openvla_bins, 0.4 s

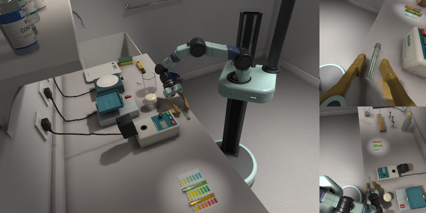R 108 12 1032, 45 87 -20, -88 38 -30, 33. Camera 704, -11 -76 -64

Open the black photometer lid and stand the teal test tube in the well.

130 130 120 174 113 143 83
